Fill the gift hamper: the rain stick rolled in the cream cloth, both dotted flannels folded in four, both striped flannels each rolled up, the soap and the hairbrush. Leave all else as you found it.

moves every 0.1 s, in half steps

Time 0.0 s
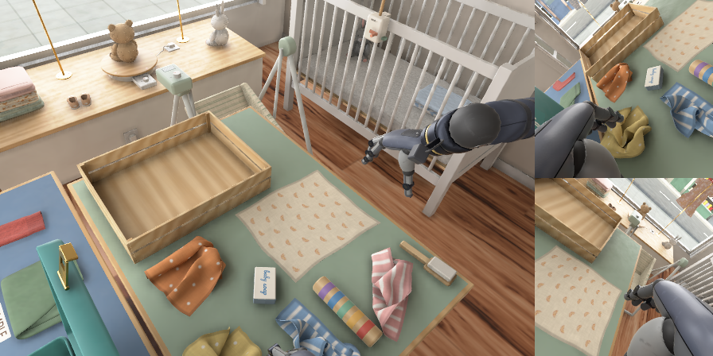C547 R566643385500600500442500582096t515488623i521606624m504606625r487607622l472604602e654608396 L517659285500600500558500418096t515512623i521394624m504394625r487393622l472396602e562641199

hold
hold
R499502496496498501500
R496506489491498503500
R495510481487496504500
R494514473481494507500e510508500
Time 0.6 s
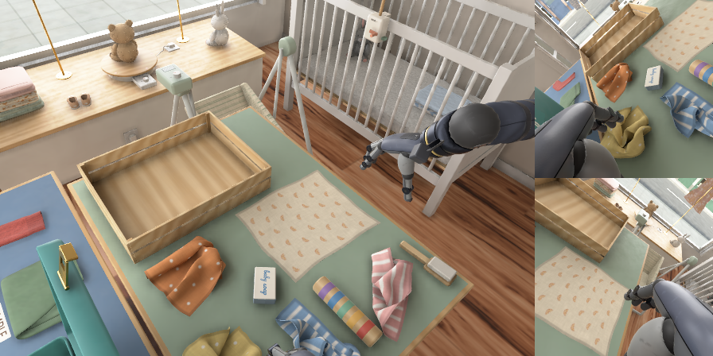C547 R565644383499600494441504581096t515488623i521606624m504606625r487607622l472604602e654609396 L517659285500600500558500418096t515512623i521394624m504394625r487393622l472396602e562641199

R491516466474492508500e514506502
R489514458468492511500e514508500
R486512449461492514500e516514499
R487506441455492517500e521518497
R488500437450494518500e523518498
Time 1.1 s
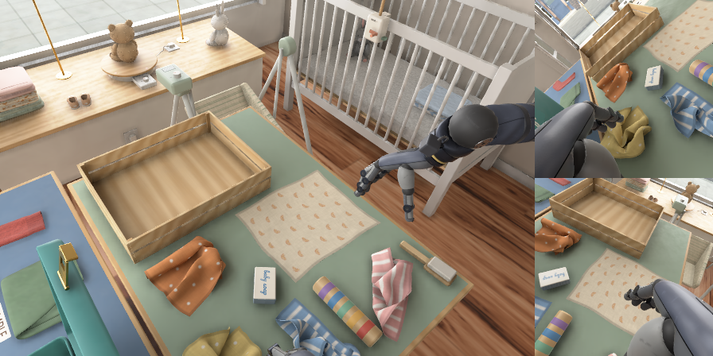C547 R561647368489591459433523571096t515488623i521606624m504606625r487607622l472604602e658613396 L517659285500600500558500418096t515512623i521394624m504394625r487393622l472396602e562641199

R484488435444496521500e525518498
R484476435439500524500e527520496
R483462441435504526500e531524495
R482446448428508529500e531522495
R484432463424512530500e535522494
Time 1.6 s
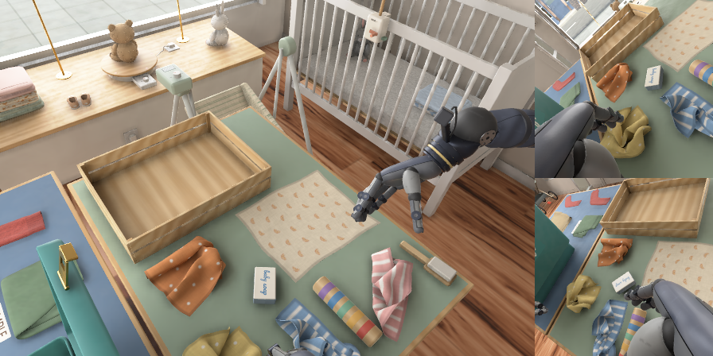C547 R556636350470548417427544552096t515488623i521606624m504606625r487607622l472604602e665618395 L517659285500600500558500418096t515512623i521394624m504394625r487393622l472396602e562641199

R485418483422518532500e538524492
R484410510418526533500e540524490
R488406538416532531500e540524490
R493408570414538530500e540522488
R500418599412546528500e543522487
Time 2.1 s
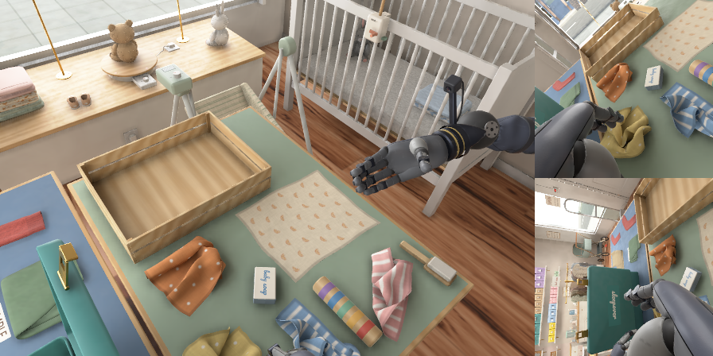C547 R551609359443470423424556534096t515488623i521606624m504606625r487607622l472604602e675623393 L517659285500600500558500418096t515512623i521394624m504394625r487393622l472396602e562641199

R509436627411552524500e543520485
R522456635406550519500e541524483
R534472613390536514500
R543484584376522514500
R547498569369512517500
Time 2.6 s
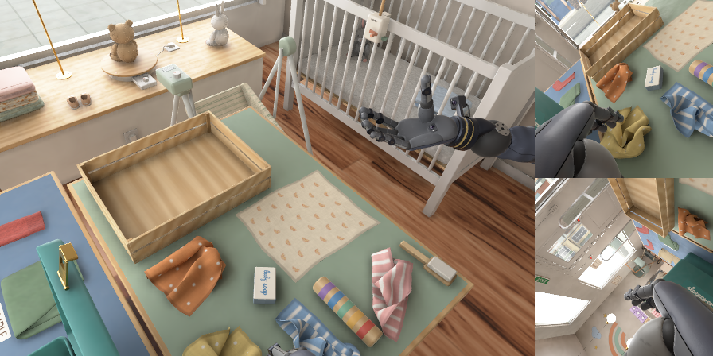C547 R559598392435424504424565497096t515488623i521606624m504606625r487607622l472604602e686630388 L517659285500600500558500418096t515512623i521394624m504394625r487393622l472396602e562641199

R552514563371510519500e532534469
R555530560375510522500e533528471
R556542554378510525500e531526471
R554556541382510525500e530528466
R556564531386512526500e532524467
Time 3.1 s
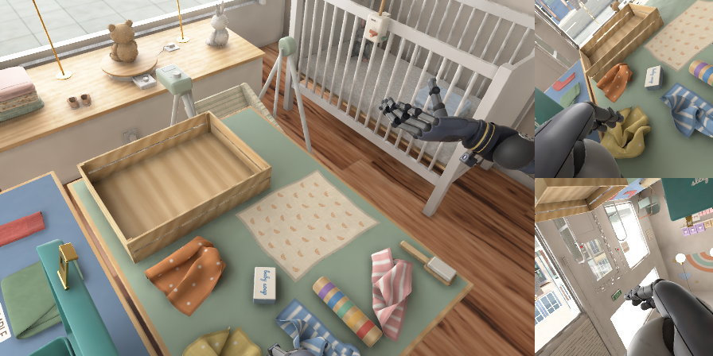C547 R572608408450458576413522455096t515488623i521606624m504606625r487607622l472604602e695637380 L517659285500600500558500418096t515512623i521394624m504394625r487393622l472396602e562641199

R564576529384520526500e534522465
R573590526381528523500e536518465
R577598513383532519500e536516465
R576598496392534517500e536512467
R570594479400534516500e533510469
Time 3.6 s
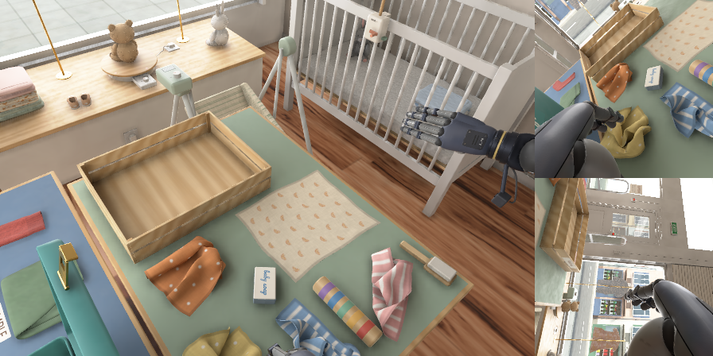C547 R592635413472544586406468486096t515488623i521606624m504606625r487607622l472604602e705641371 L517659285500600500558500418096t515512623i521394624m504394625r487393622l472396602e562641199

R566584466409534513500e531508471
R562572457417534509500e529504474
R558560453426532504500e526502476
R553552452435530503500e524502478
R548544453445528501500e521502481
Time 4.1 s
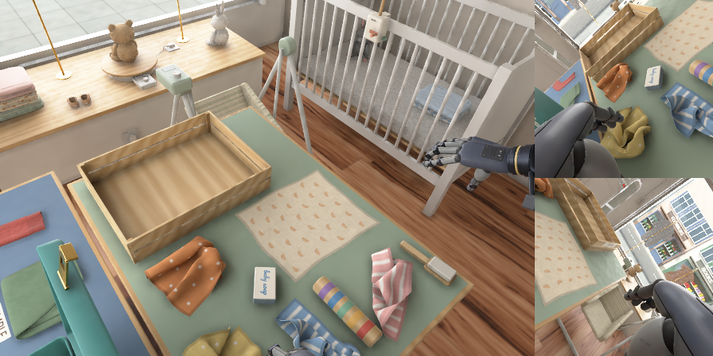C547 R610657399487593535414472543096t515488623i521606624m504606625r487607622l472604602e713643364 L517659285500600500558500418096t515512623i521394624m504394625r487393622l472396602e562641199

R542534456454524498500e517500485
R535526461460520497500e514498488
R528518468468518497500e510498491
R522514475476514496500
R515508484484508497500
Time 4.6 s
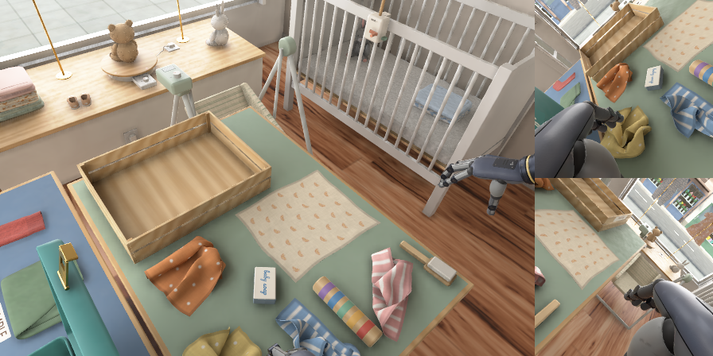C547 R619663389493599508423490563096t515488623i521606624m504606625r487607622l472604602e717642361 L517659285500600500558500418096t515512623i521394624m504394625r487393622l472396602e562641199

R508504491492504499500
R503502496
hold
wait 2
B500500496
B500500490
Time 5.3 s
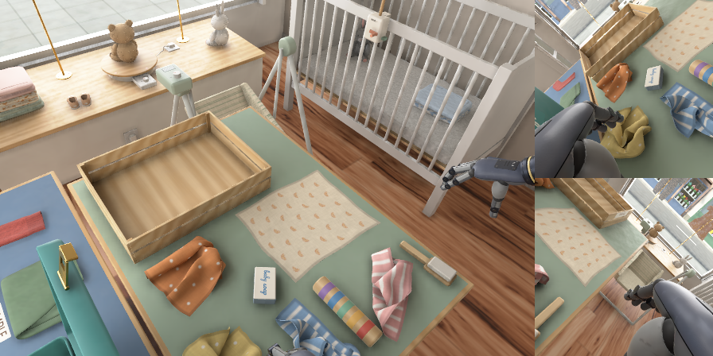C547 R619663388493600506424491564096t515488623i521606624m504606625r487607622l472604602e718642360 L517659286500600500557500418096t515512623i521394624m504394625r487393622l472396602e562641199

B500500482
B500500474
R502500500 B500500467
L502500502 B500500461
B500500456
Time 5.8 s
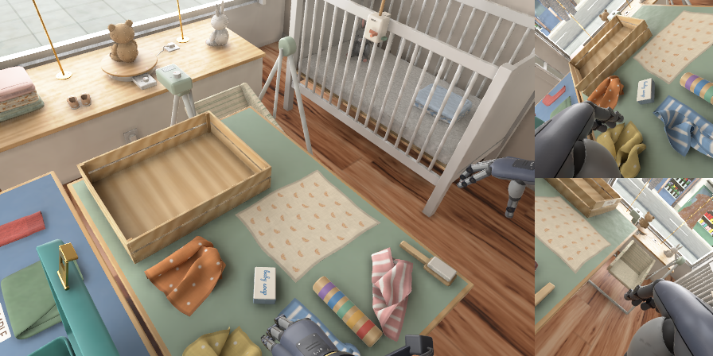C547 R631663389494600506430491571096t515488623i521606624m504606625r487607622l472604602e726642352 L519659298500600500549500413096t515512623i521394624m504394625r487393622l472396602e555641207

B500500450
B500500444
R502500500 B500500438
B500500433
B500500429
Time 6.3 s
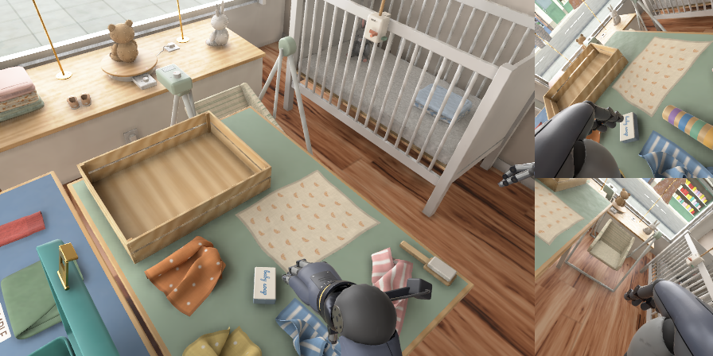C547 R656663388496600507447491584096t515488623i521606624m504606625r487607622l472604602e741642332 L527659323500600500529500404096t515512623i521394624m504394625r487393622l472396602e543641227

B500500425
B500500422
L500498502 B500500419
B500500417
L502500500 B500500415
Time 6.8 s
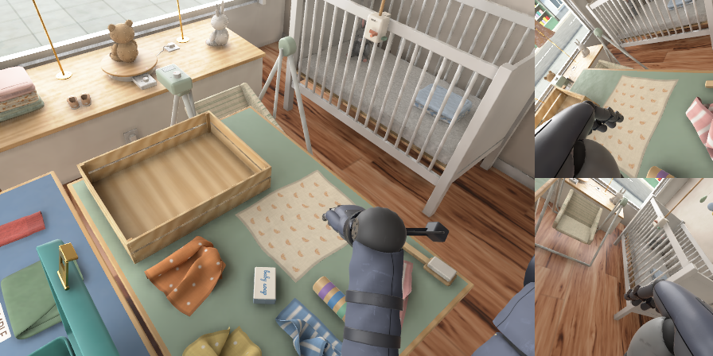C547 R688663379498600508473491596096t515488623i521606624m504606625r487607622l472604602e753642300 L546659353500600500501500400096t515512623i521394624m504394625r487393622l472396602e533641257

B500500414
R500500498 B500500413
R500500498500502500500 B500500413
B500500414
B500500416
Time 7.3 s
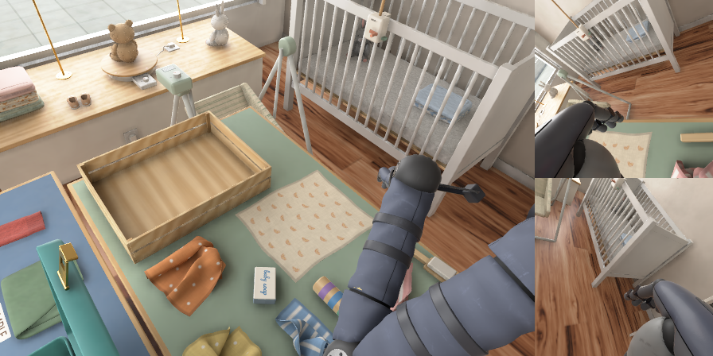C547 R719663357501600509506491599096t515488623i521606624m504606625r487607622l472604602e756642262 L576659378500600500469500405096t515512623i521394624m504394625r487393622l472396602e533641291

B500500418
B500500420
B500500422
B500500426
B500500431
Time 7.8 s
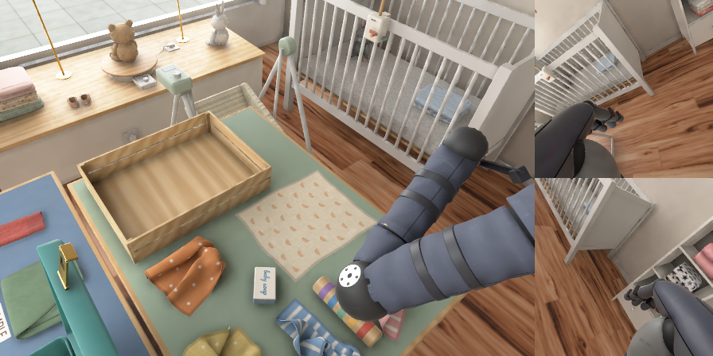C547 R740663331503600508534491594096t515488623i521606624m504606625r487607622l472604602e747642229 L609659392500600500443500418096t515512623i521394624m504394625r487393622l472396602e543641321

L498500500 B500500436
B500500440
B500500445
R500500502 B500500451
B500500458
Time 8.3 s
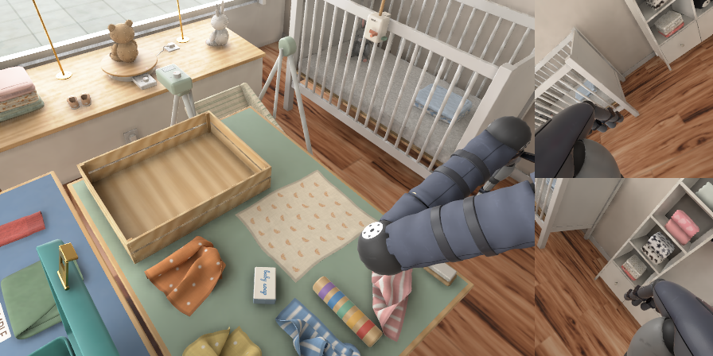C547 R750663308505600507554491584096t515488623i521606624m504606625r487607622l472604602e735642207 L635659396500600500427500432096t515512623i521394624m504394625r487393622l472396602e555641340

R500500502500498500500 B500500465
L498500500 B500500471
B500500478
B500500485
R500498502 L498500502 B500500492
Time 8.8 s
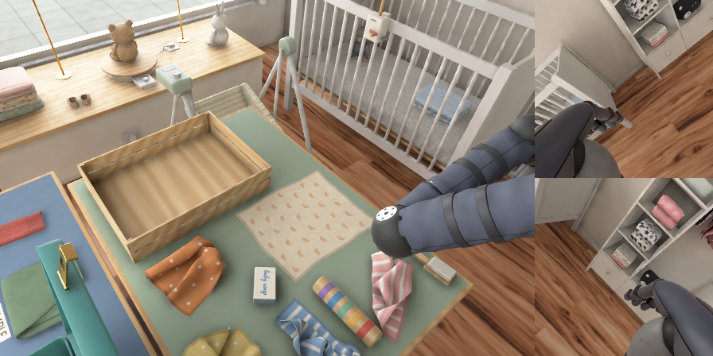C547 R753663297505600507561491579096t515488623i521606624m504606625r487607622l472604602e729642198 L647659396500600500420500440096t515512623i521394624m504394625r487393622l472396602e562641348

L498500502 B504500497
B516500500
B532500501
B546500501
B553500500
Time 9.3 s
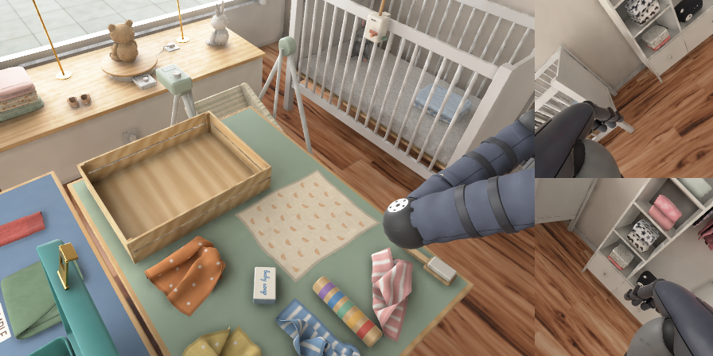C547 R762662303506600507561491578096t515488623i521606624m504606625r487607622l472604602e738642205 L656658402500600500420500440096t515512623i521394624m504394625r487393622l472396602e572641355

R506504503 B553500500
B546500500
B534500500
B518500500
B506500502
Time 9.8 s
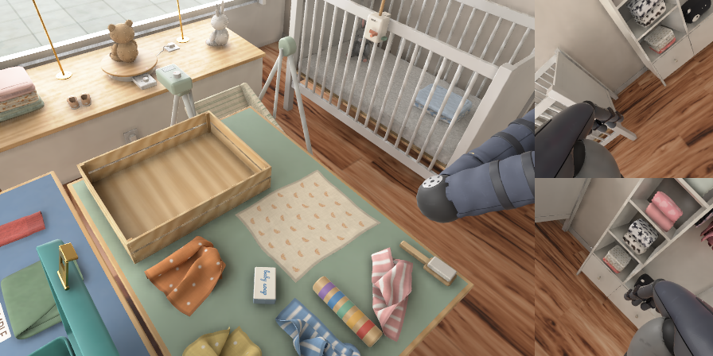C547 R780663317505600507561492579096t515488623i521606624m504606625r487607622l472604602e754642217 L674659416500600500420499440096t515512623i521394624m504394625r487393622l472396602e588641368

B502500506
B505500512
B509500517
B513500523
R503502505 B517500528
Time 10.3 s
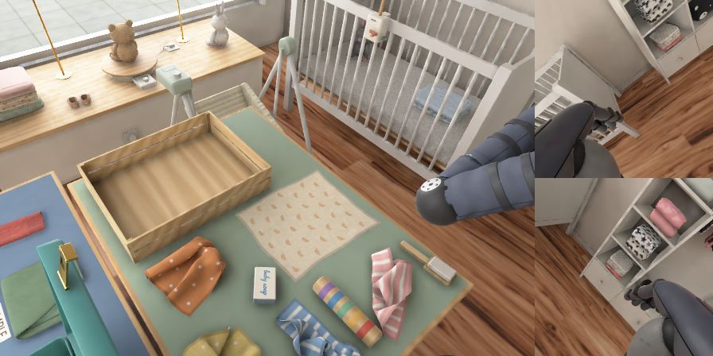C547 R781663323505600507558491581096t515488623i521606624m504606625r487607622l472604602e761642223 L670659418500600500423500436096t515512623i521394624m504394625r487393622l472396602e588641366

B520501533
L498500500 B522501538
R500500502 B525501543
B528501547
B530501552
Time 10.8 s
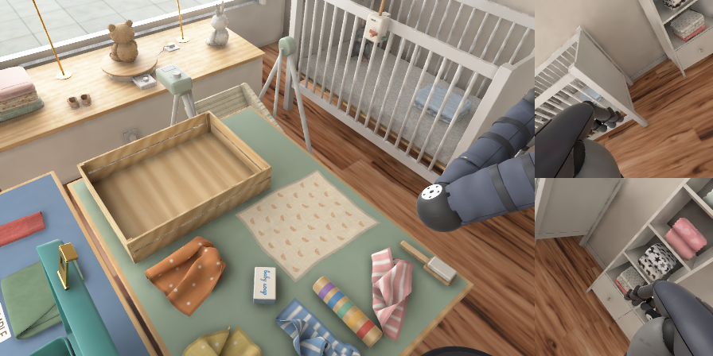C547 R784663348504600508545491589096t515488623i521606624m504606625r487607622l472604602e779642247 L661659425500600500433500426096t515512623i521394624m504394625r487393622l472396602e587641362

L500500502 B532502556
L498500500 B535502561
R498500502 B538502564
B540503567
B542503571
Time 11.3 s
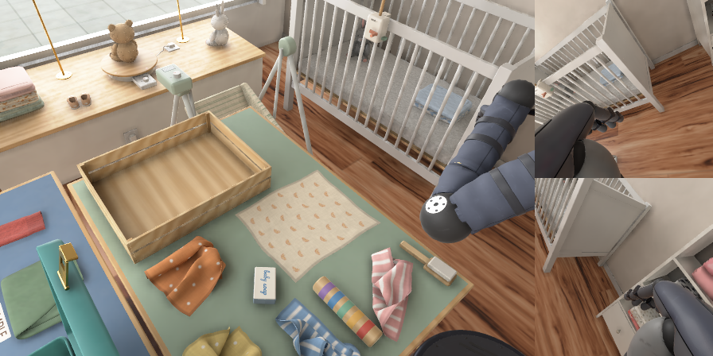C547 R782663387502600508524491597096t515488623i521606624m504606625r487607622l472604602e800643287 L645659434500600500452500412096t515512623i521394624m504394625r487393622l472396602e587641355

B543503574
B545503576
L498500500 B546504579
B548504581
B549504583
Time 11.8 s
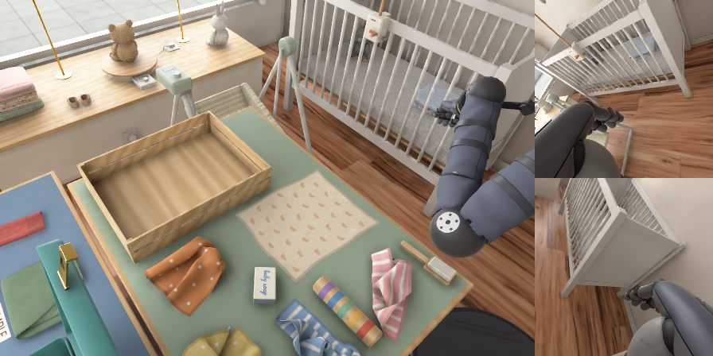C547 R769663429500600509498491600096t515488623i521606624m504606625r487607622l472604602e813643343 L625659439500600500476500403096t515512623i521394624m504394625r487393622l472396602e590641347

B550504584
L498500500 B550504586
B551505586
B551505587
B551505586
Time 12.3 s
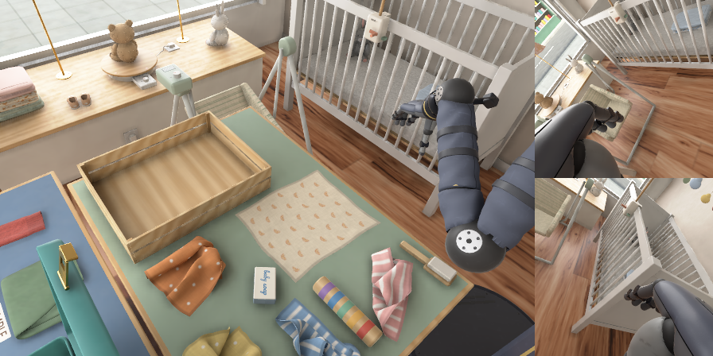C547 R736663479497600508463491593096t515488623i521606624m504606625r487607622l472604602e808643408 L597659437500600500511500401096t515512623i521394624m504394625r487393622l472396602e595641340

B551505585
B551505586
B550505585
B550505583
B549505581
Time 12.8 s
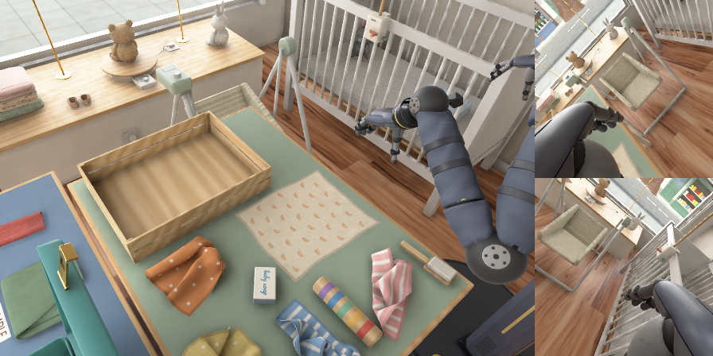C547 R691663511494600507436491576096t515488623i521606624m504606625r487607622l472604602e783643467 L573659428500600500542500409096t515512623i521394624m504394625r487393622l472396602e602641335

B548504580
B546504578
B545504575
B543504573
B541504568
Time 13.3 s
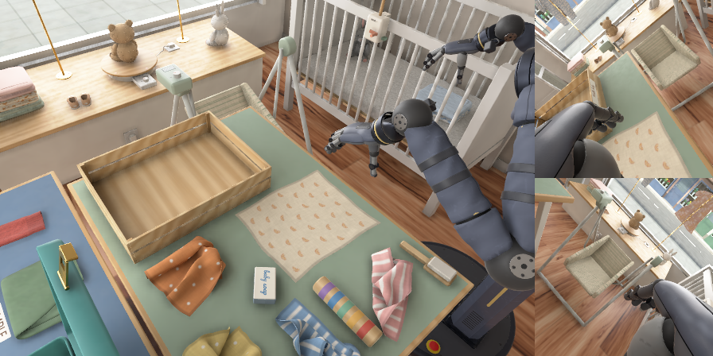C547 R648663526493600505418491556096t515488623i521606624m504606625r487607622l472604602e744643512 L556659414500600500565500424096t515512623i521394624m504394625r487393622l472396602e610641332

B539503564
B538503560
L500500500 B536503556
B533503553
B530502546
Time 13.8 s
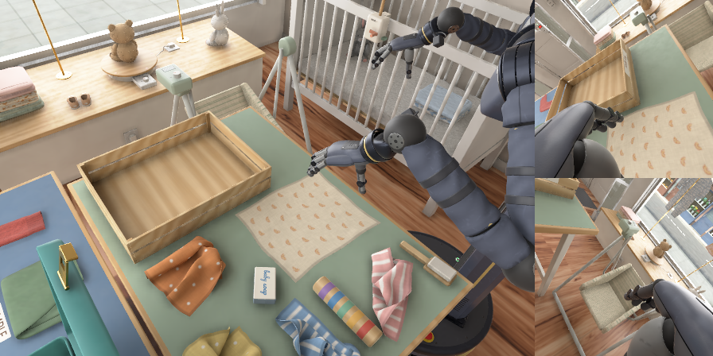C547 R602663529492600503406492532096t515488623i521606624m504606625r487607622l472604602e704643538 L544659396500600500583500444096t515512623i521394624m504394625r487393622l472396602e617641332

B527502541
B525502536
B522501533
R502500500 B519501527
B516501523
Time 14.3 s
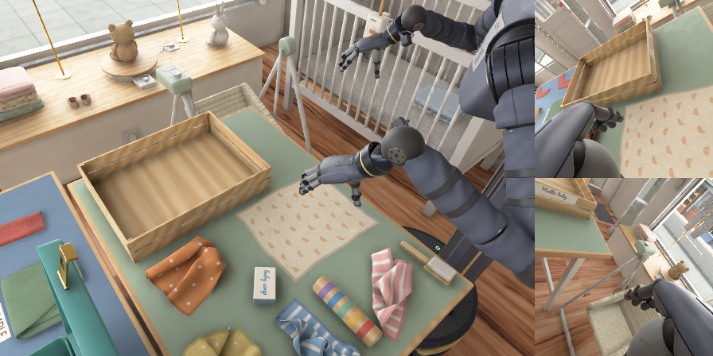C547 R578663525492600502402492518096t515488623i521606624m504606625r487607622l472604602e675643550 L539659386500600500590500457096t515512623i521394624m504394625r487393622l472396602e621641332

L502500500 B513501520
B510501515
R502498500 L500498502 B507501511
B504501507
B504501503
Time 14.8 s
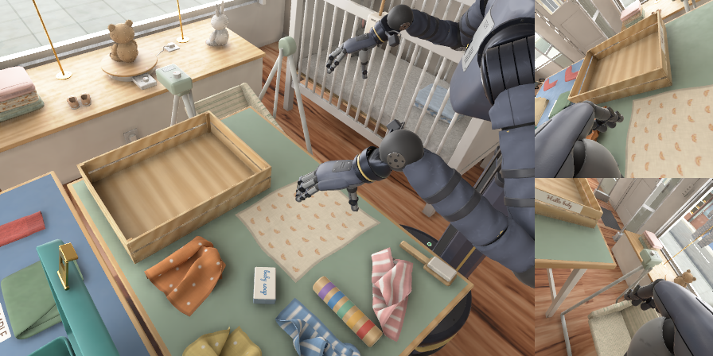C547 R567663523492600501401491512096t515488623i521606624m504606625r487607622l472604602e665642553 L536659382500600500593500462096t515512623i521394624m504394625r487393622l472396602e621641333

R502500500 B512501502
B527501501
B542500495
B552499489
L491504505 B557499489
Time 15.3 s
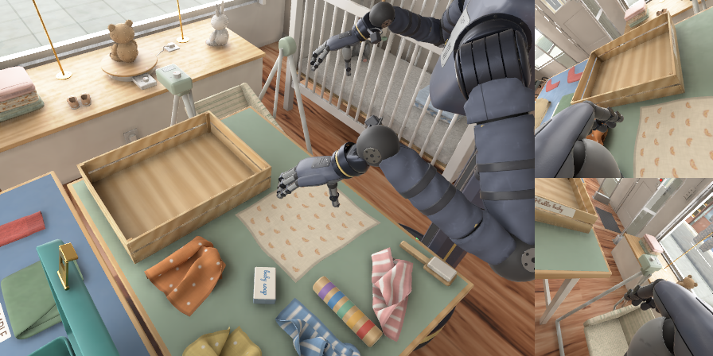C547 R551663527491600501401491511096t515488623i521606624m504606625r487607622l472604602e648642559 L523659385500600500593500464096t515512623i521394624m504394625r487393622l472396602e608641338

B556499491
B550499492
B538499492
B523499493
B508499496
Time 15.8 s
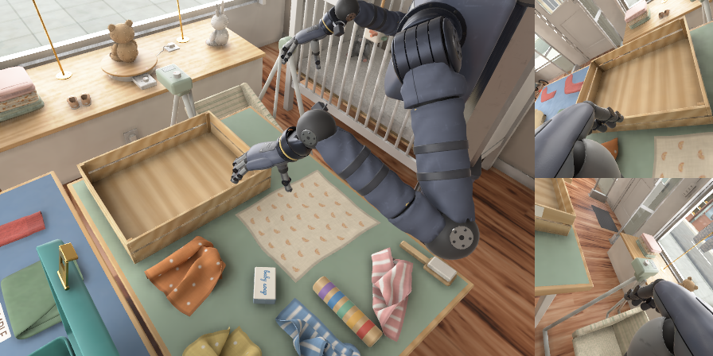C547 R530664537492600501401492512096t515488623i521606624m504606625r487607622l472604602e628642567 L499659395501600500593499463096t515512623i521394624m504394625r487393622l472396602e585641347

B500499505
B499499517
R502498498 B500499528
B500499537
R494502501 L496502499 B500499545
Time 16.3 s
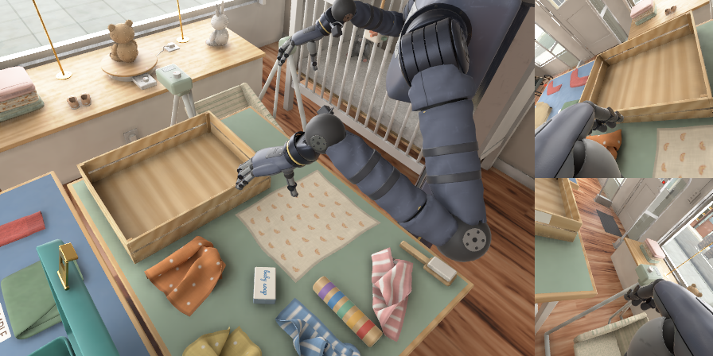C547 R525663532491600500401491506096t515488623i521606624m504606625r487607622l472604602e621642568 L504659389500600500595500468096t515512623i521394624m504394625r487393622l472396602e592641346

B500499552
R503498496 B500499558
B500499564
B500499570
B499499575
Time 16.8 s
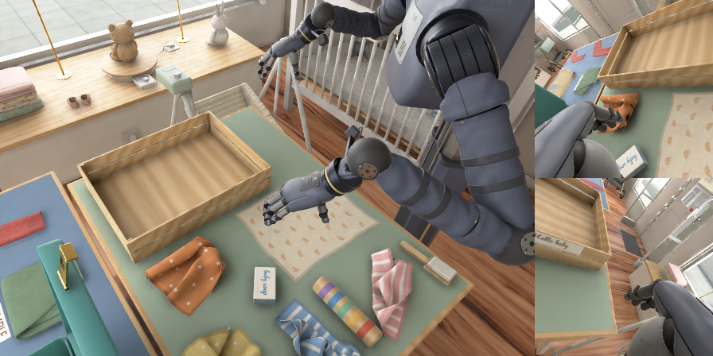C547 R510663511491600499402491484096t515488623i521606624m504606625r487607622l472604602e595643567 L521659367500600500600500490096t515512623i521394624m504394625r487393622l472396602e616641345

L500500498 B499499579
B500499582
B500499583
L500500500 B500499584
B500499583
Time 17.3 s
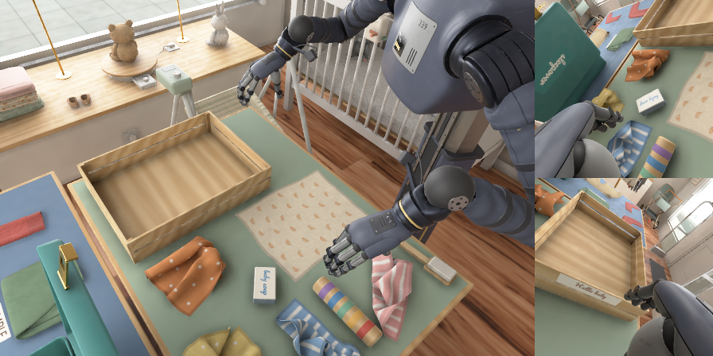C547 R497663479492600496411491455096t515488623i521606624m504606625r487607622l472604602e561643558 L550659344500600500598500520096t515512623i521394624m504394625r487393622l472396602e648641351

B500499582
B500499579
B500499576
B500499571
B500499566
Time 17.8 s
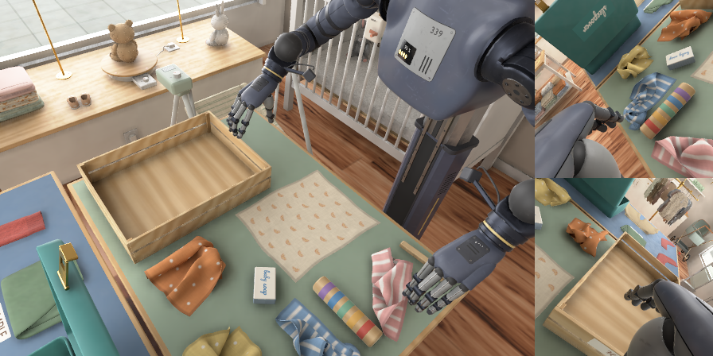C547 R494663446494600494427491432096t515488623i521606624m504606625r487607622l472604602e533643540 L583659332500600500588500547096t515512623i521394624m504394625r487393622l472396602e675641366

B500499559
B500499552
L498500502 B500499544
B501499536
R500500502 B501499528
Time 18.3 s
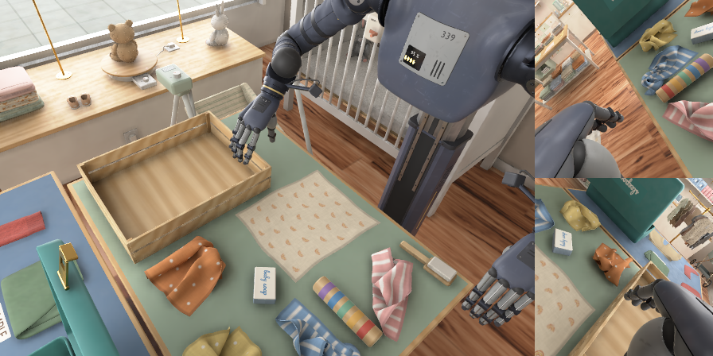C547 R497663425495600493441491420096t515488623i521606624m504606625r487607622l472604602e518643524 L606659329500600500578500563096t515512623i521394624m504394625r487393622l472396602e689641380

B500499519
B500499509
R500500502 L500498500
hold
L498500500
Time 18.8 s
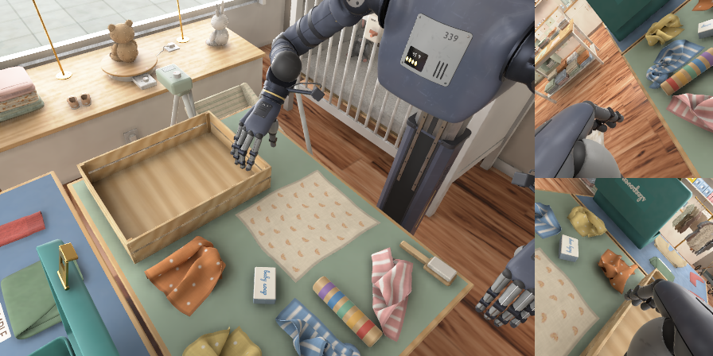C547 R498663421495600493444491418096t515488623i521606624m504606625r487607622l472604602e516642521 L610659329500600500576500565096t515512623i521394624m504394625r487393622l472396602e691641382

hold
hold
L484500501t500499500i500501500m500502500r500502500l500501501 B500500500
L463500504t500490501i500510501m500510500r500510500l500507504
L440504506t500488501i500513501m500512500r500512500l500508504
